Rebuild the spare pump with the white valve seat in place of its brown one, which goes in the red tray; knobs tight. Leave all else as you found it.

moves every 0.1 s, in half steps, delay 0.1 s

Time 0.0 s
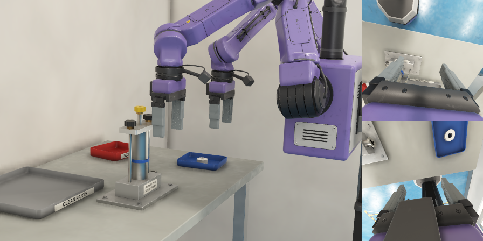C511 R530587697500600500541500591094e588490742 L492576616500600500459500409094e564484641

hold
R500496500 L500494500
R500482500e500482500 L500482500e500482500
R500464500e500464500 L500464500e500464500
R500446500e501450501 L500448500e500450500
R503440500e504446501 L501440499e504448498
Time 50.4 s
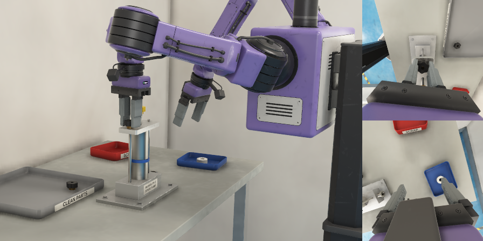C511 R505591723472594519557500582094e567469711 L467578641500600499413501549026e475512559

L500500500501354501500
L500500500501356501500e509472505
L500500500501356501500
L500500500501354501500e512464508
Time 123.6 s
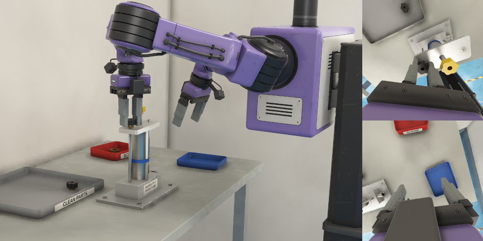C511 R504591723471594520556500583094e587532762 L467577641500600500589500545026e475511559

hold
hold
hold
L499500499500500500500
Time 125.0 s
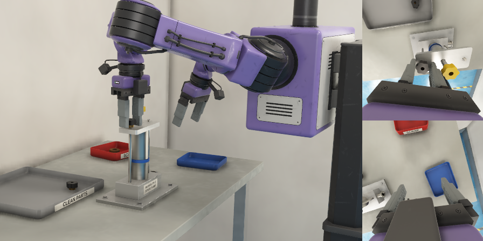C511 R504591723471594520556500583094e587532762 L467578641500600500559500581036e476508559

L500498500500354500500e510464509
L500500500500354500500
L500500500500354500500
L500500500500354500500e516458515
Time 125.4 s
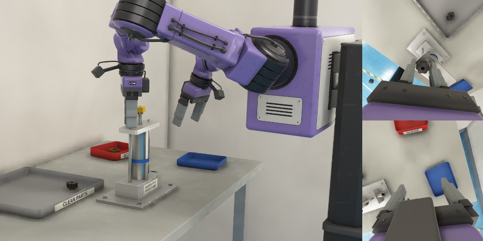C511 R504591723471594520556500583094e587532762 L467578641500600500484500599036e478501560

L500498500500354500500
L500498500500354500500e519456517
L500498500500356500500
L500500500500356500500e525452526
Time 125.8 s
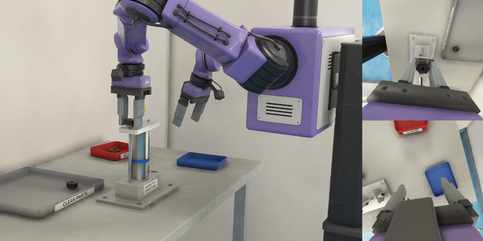C511 R504591723471594520556500583094e587532762 L467578641500600500408500539036e481493563

L500500500500354500500
L500500500500354500500e532448534
L500498500500354500500
L501500499500356500500e538448542
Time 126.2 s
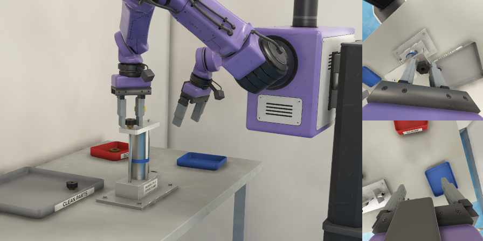C511 R504591723471594520556500583094e587532762 L467578641500600500412500452036e486484569

L500500500500354500500
L500500500500354500500e547452550
L500498500500354500500
L500498500500356500500
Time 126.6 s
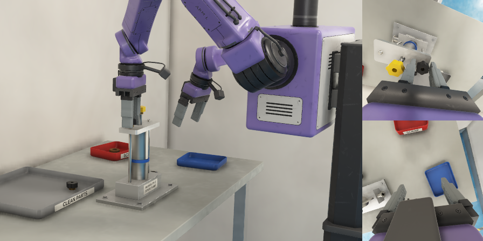C511 R504591723471594520556500583094e587532762 L467578641500600500483500402036e494475578

L500498500500356500500e554464559
L500498500501356501500
L500500500501356501500e553476561
L500500497500354500500
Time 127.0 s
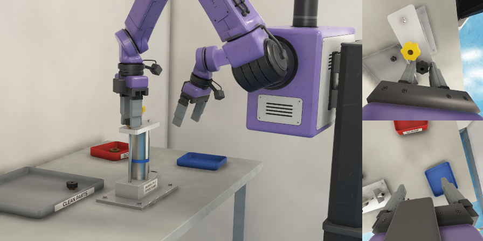C511 R504591723471594520556500583094e587532762 L467577641500600500566500425036e503468588

L501500499500354500500e550486564
L500500500500364500500
L500500500500406500500
L500500500500452500464
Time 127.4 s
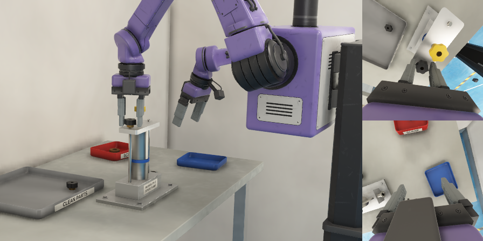C511 R504591723471594520556500583094e587531762 L467577641500600500600500504036e513465600

L500500500
hold
hold
hold
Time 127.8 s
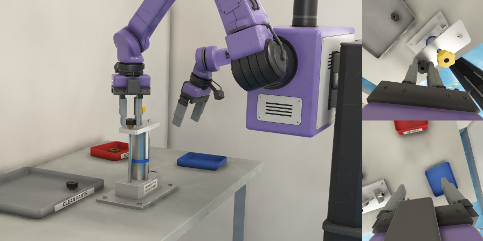C511 R504591723471594520556500583094e587532762 L467577641500600500597500525026e515465603

hold
L501500499500552500500
L501500499500602500500e462506452
L501500499500636500500
L501500499500644500500e445516432
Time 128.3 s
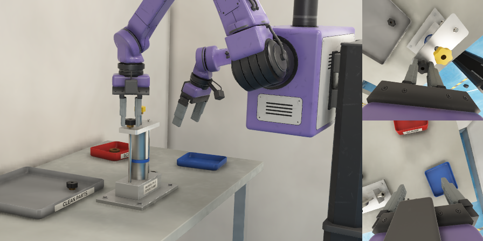C511 R504591723471594520556500583094e587532762 L467577641500600500600500500026e512465599

L501500499500648500500
L503500500500648500500e441526431
L503500500500648500500
L503500500500646500500e443538435
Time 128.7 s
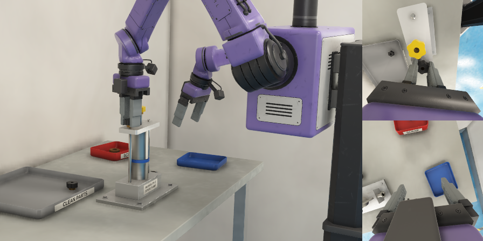C511 R504591723471594520556500583094e587532762 L467577641500600500563500422026e503468588

L503500500500646500500
L503500500500646500500e446550441
L503500500500648500500
L501500499500648500500e452558449
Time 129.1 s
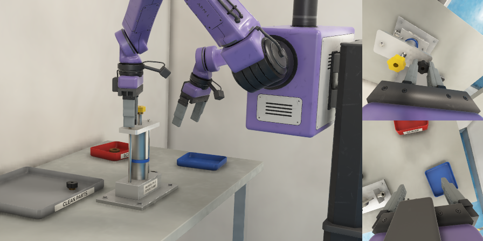C511 R504591723471594520556500583094e587532762 L467577641500600500478500402026e494475577

L501500499500646500500
L501498499499646501500e461560460
L501498499499646501500
L503498500500646500500
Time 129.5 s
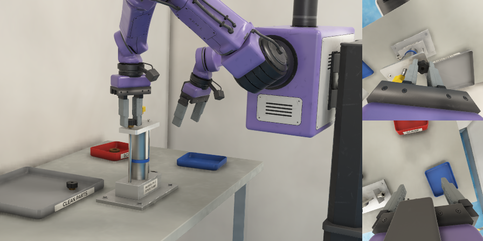C511 R504591723471594520556500583094e587532762 L467578641500600500415500447026e486485568

L503498500500646500500e472552475
L503498500500646500500
L501498499500646500500
L501498499500646500500e481548483
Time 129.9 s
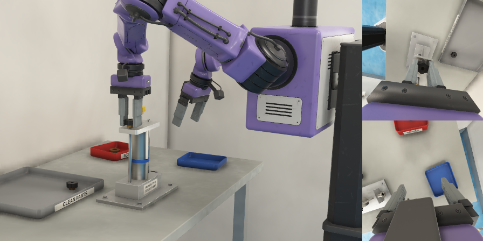C511 R504591723471594520556500583094e587531762 L467578641500600500410500544026e481494563

L501498499500646500500
L501498499500646500500
L501498499500646500500e488540489
L501498499500644500500
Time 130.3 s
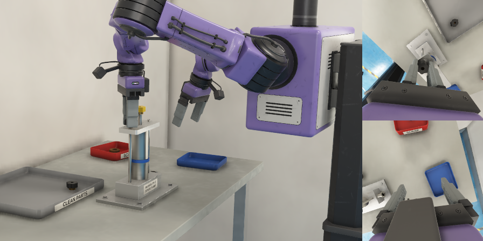C511 R504591723471594520556500583094e587531762 L467578641500600500467500594026e478502560

L500498500500644500500
L500498500500646500500e490536493
L501498499500646500500
L501498499500638500500
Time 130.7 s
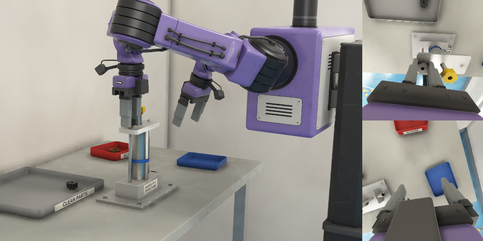C511 R504591723471594520556500583094e587532762 L467578641500600500562500578026e476508559

L501498499500596500500
L501498499500548500510
hold
hold
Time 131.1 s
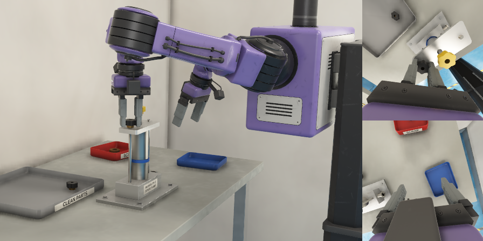C511 R504591723471594520556500583094e587532762 L467578641500600500597500525036e475512558

L501500501500500500500
hold
hold
L500500500
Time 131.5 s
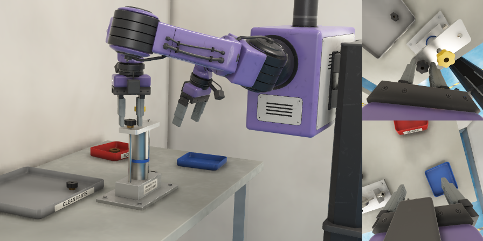C511 R504591723471594520556500583094e587532762 L467578641500600500597500524036e475512558

hold
hold
L500500500500450500500e500498503
L500500500500400500500
L500500500500366500500
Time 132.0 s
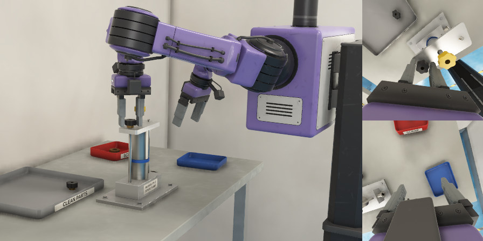C511 R504591723471594520556500583094e587532762 L467578641500600500592500539036e475512558

L500500500500358500500
L500500500500354500500e509466505
L500498500500354500500
L500500500500354500500
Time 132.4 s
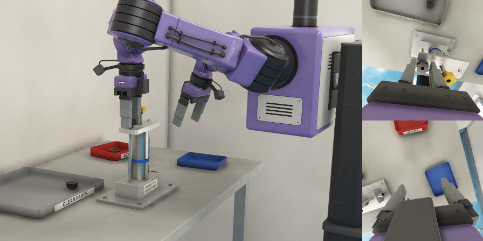C511 R504591723471594520556500583094e587532762 L467578641500600500529500596036e476507559

L500500500500354500500e513462509
L500500500500354500500
L500498500500354500500e515462511
L500498500500354500500
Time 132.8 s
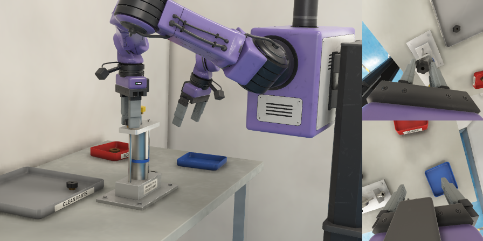C511 R504591723471594520556500583094e587532762 L467578641500600500443500582036e479500561

L501500499500354500500
L501500499500356500500e522452523
L500500500500356500500
L500498500500354500500e526452528
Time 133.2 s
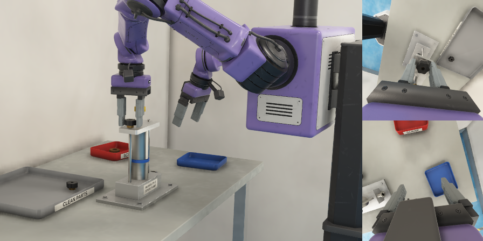C511 R504591723471594520556500583094e587532762 L467578641500600500400500507036e482491564

L500498500500354500500
L500498500500354500500
L500500500500356500500e539448543
L500500500500354500500
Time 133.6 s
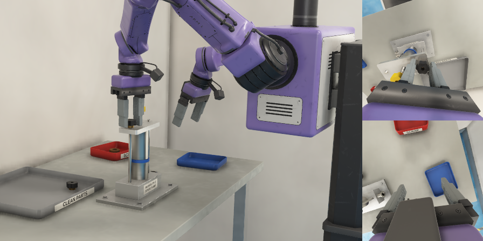C511 R504591723471594520556500583094e587531762 L467578641500600500433500426036e488482570

L500500500500354500500e545454549
L500500500500354500500
L500500500500356500500e550458555
L500498500500356500500
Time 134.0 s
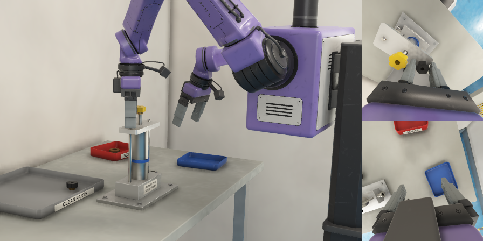C511 R504591723471594520556500583094e587532762 L467578641500600500505500400036e496473579

L500498500500356500500e553468561
L500500500500354500500
L500500500500354500500e554480562
L501500499499356501500
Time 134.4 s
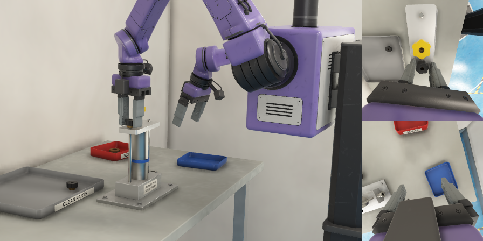C511 R504591723471594520556500583094e587532762 L467578641501600500587499451036e505467591

L500500500499364501500e548490557
L501500499499406501500
L500500500501452501464
hold
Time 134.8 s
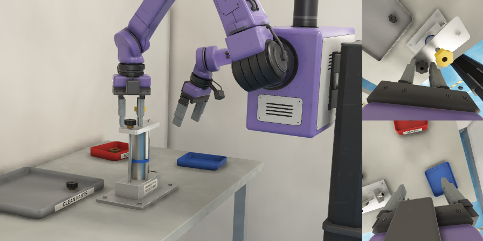C511 R504591723471594520556500583094e587532762 L467577641500600499598500522036e513465601

hold
hold
hold
hold
L501500499500552500500
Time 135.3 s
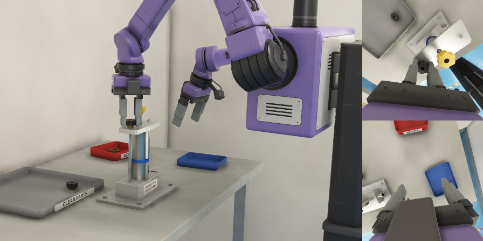C511 R504591723471594520556500583094e587532762 L467577641500600500597500525026e514465602

L501500499500602500500
L501500499499636499500e449510440
L501500499499646499500
L501500499499648499500
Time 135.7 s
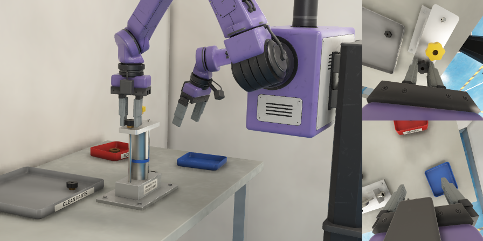C511 R504591723471594520556500583094e587532762 L467578641499600500595501468026e510466596

L501500499499648499500e441528431
L501500499499646499500
L501500499499644499500
L501500499499644499500e444546439
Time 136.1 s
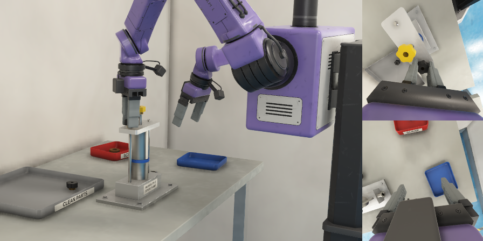C511 R504591723471594520556500583094e587532762 L467578641499600500533501405026e500470584

L501500499499644499500
L501500499499646499500e449556446
L501500499499646499500
L501500499499646499500e458558457
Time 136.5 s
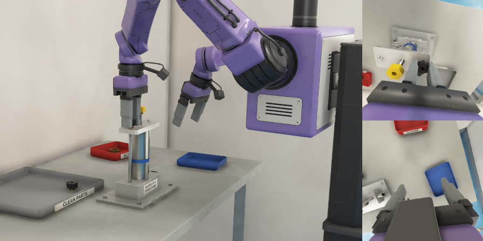C511 R504591723471594520556500583094e587532762 L467578641500600501456500410026e491478573

L503500500499644499500
L501500501499644501500e466556469
L501500501499646501500
L501500501499646501500
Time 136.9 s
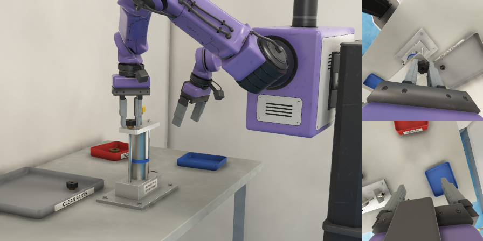C511 R504591723471594520556500583094e587532762 L467578641500600500401500489026e484488566

L501500501500646500500e476550479
L503500500499644501500
L503500500499644501500
L503500500500646500500e484544485
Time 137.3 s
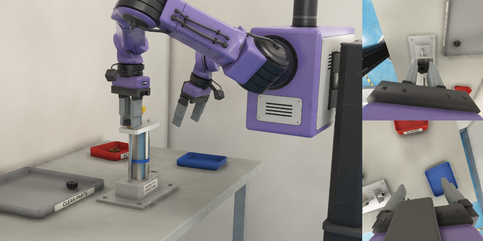C511 R504591723471594520556500583094e587532762 L467578641500600500429500571026e480497562

L503500500500646500500
L503500500500646500500
L503500500499646501500e488538492
L503500500499646501500
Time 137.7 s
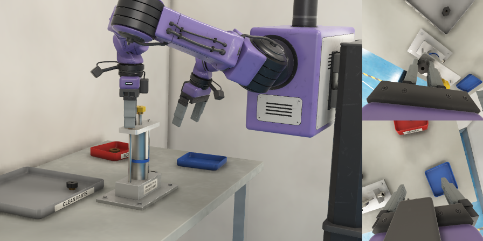C511 R504591723471594520556500583094e587532762 L467578641501600500511500599026e477504560

L501500499500646500500
L501500499500646500500e493532493
L501498499500638500500
L501498499500596500500
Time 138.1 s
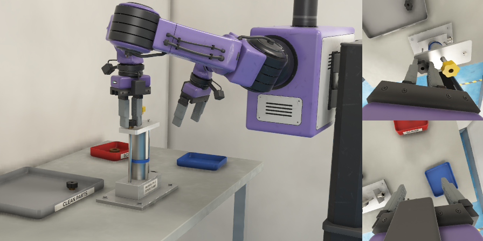C511 R504591723471594520556500583094e587532762 L467578641501600500585500553026e476510558

L501498499501548501510
hold
hold
L500500500500500500500
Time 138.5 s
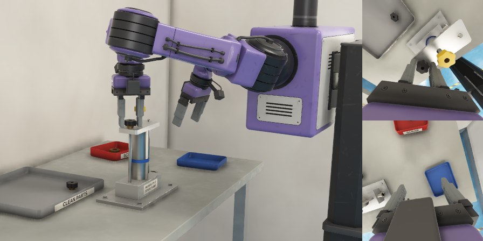C511 R504591723471594520556500583094e587532762 L467578641500600500597500524036e475513558

hold
hold
hold
hold
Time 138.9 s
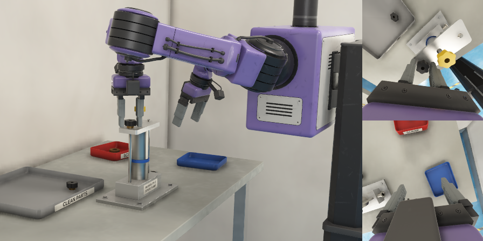C511 R504591723471594520556500583094e587532762 L467578641500600500597500524036e475513558

L503500500500450500500e501494501
L501500501500400500500
L500500500500364500500e506474505
L500498500500356500500
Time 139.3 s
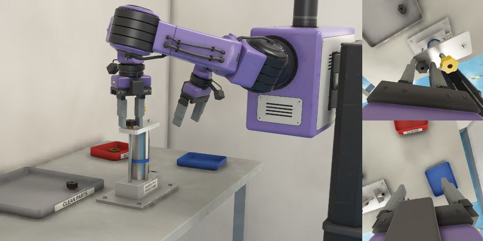C511 R504591723471594520556500583094e587532762 L467578641500600500582500557036e475512558

L500498500500354500500
L500500500500354500500e509466508
L500500500500354500500
L500500500500354500500
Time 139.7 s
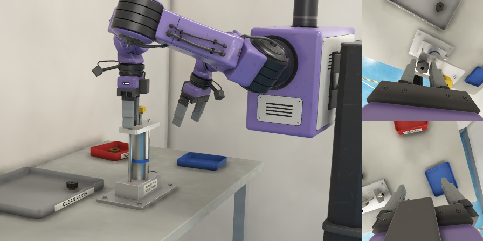C511 R504591723471594520556500583094e587532762 L467578641500600500518500598036e477505560

L500500500500354500500e513460512
L500500500500356500500
L501498499500356500500e515460513
L500498500500354500500
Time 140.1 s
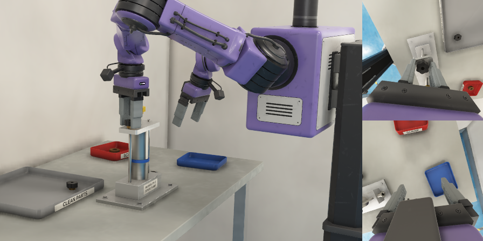C511 R504591723471594520556500583094e587532762 L467578641500600500426500568036e479498562

L500500500500354500500e521454522
L500500500500354500500
L500500500500354500500e527452524
L500498500500354500500
